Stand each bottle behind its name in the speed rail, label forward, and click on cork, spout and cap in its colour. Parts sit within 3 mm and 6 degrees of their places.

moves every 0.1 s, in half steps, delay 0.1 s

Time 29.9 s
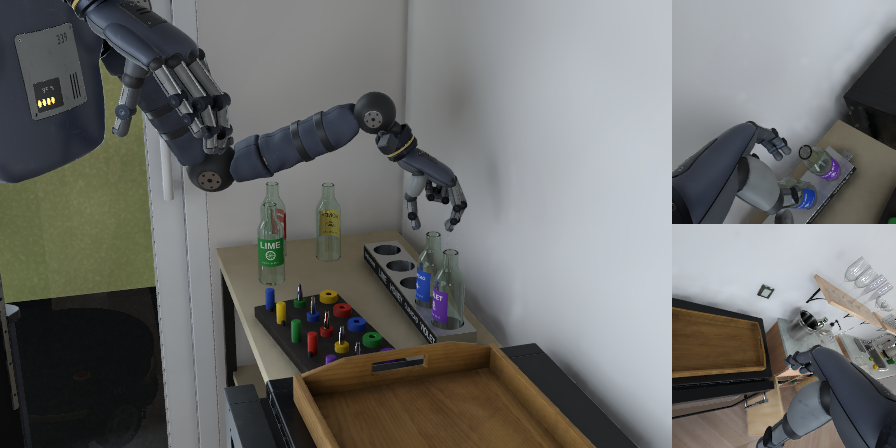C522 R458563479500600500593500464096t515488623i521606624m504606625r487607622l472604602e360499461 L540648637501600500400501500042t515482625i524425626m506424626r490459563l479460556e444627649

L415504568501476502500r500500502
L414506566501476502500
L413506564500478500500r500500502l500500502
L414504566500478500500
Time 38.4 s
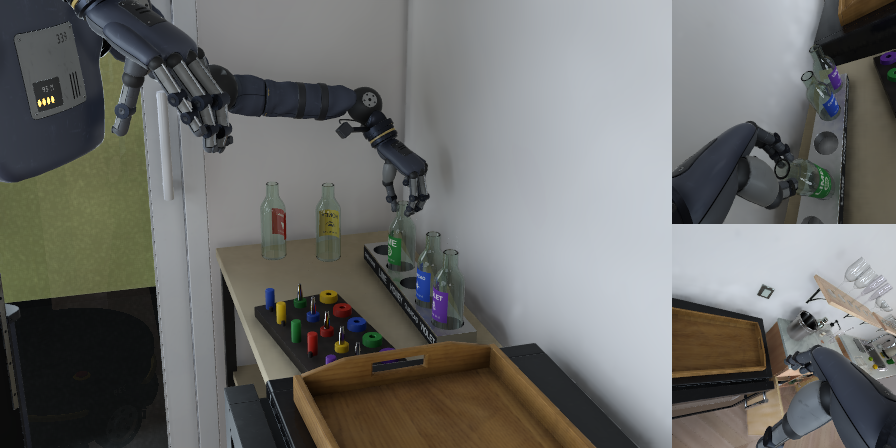C522 R457563479500600500593500464096t515488623i521606624m504606625r487607622l472604602e360498461 L533663693500600500418500557020t515472624i524438625m506437626r490457556l478458551e441601687

L500498500t500501500i500498500m500498500
L500490500t500502500i500497500m500497500
L502476499t500503500i500496500m500496500
L502458499t500509500i500490500m500490500r500501502l500501502
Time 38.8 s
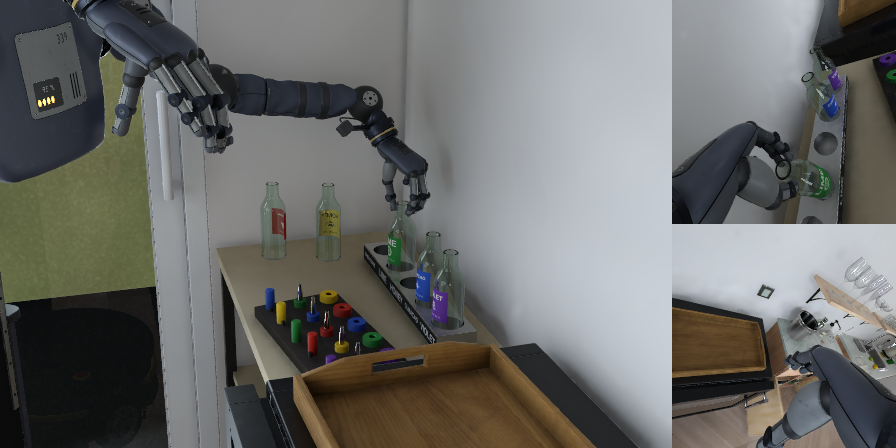C522 R458563479500600500593500464096t515488623i521606624m504606625r487607622l472604602e360499461 L533662693500600500418500557025t515474625i524435626m506434626r490457556l478458551e441601687

L499450498i500490500r500502506l500501503
L497456499t500505500r500502504l501503504
L498466501r500503504l501501505
L500482500r500502504
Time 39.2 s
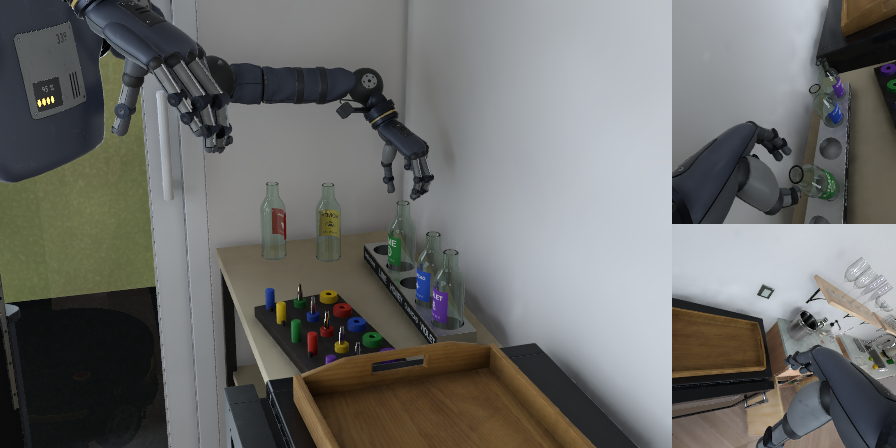C522 R457563479500600500593500464096t515488623i521606624m504606625r487607622l472604602e360498461 L533652692500600500418500557042t515482625i524425626m506425626r490459560l479461555e439597690

hold
Ll500500502
Lr500500502
hold
Lr500499501l500500501
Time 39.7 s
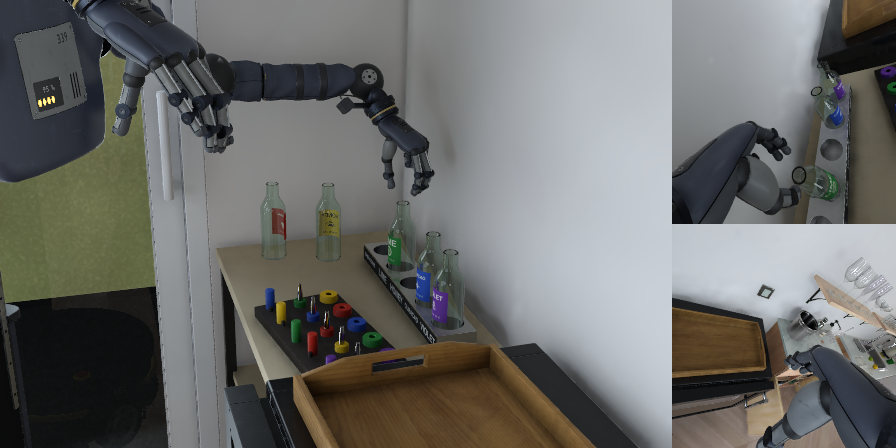C522 R458563479500600500593500464096t515488623i521606624m504606625r487607622l472604602e360499461 L533651692500600500418500557043t515482625i524424626m506425626r490461565l479461559e439596691

L502496499499500498500r500499501
L506490498499498496500e499514490
L506484500500496494500e494528483
L503482503499492492500e491536480
L502478512501488489500e490540476
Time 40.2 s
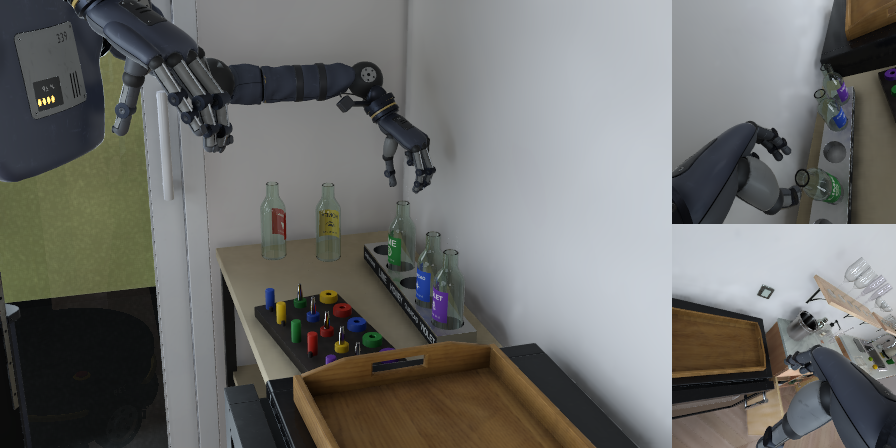C522 R458563479500600500593500464096t515488623i521606624m504606625r487607622l472604602e360498461 L534649692503600499417502556043t515482625i524424626m506425626r490460566l479461560e439599689

L495478525501482491500e488544470
L485478537501478491500e486546464
L472484549500472494500e483548461
L457494560501468496500e482550457
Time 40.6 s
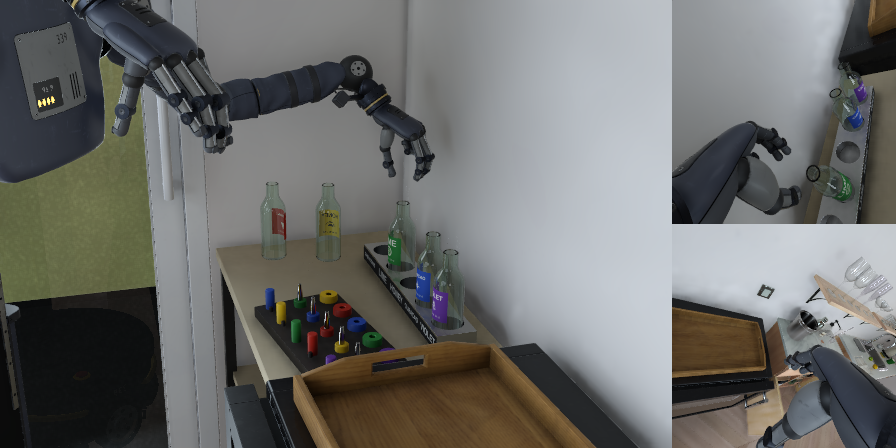C522 R458563479500600500593500464096t515488623i521606624m504606625r487607622l472604602e360498461 L533644697510600500411508545043t515482625i524424626m506425626r490460566l479461560e436608683

L440504568500462500500e481550454
L426514570499460503500e481544454
L415522568498458507500e481540454
L408530561497460509500e482536457
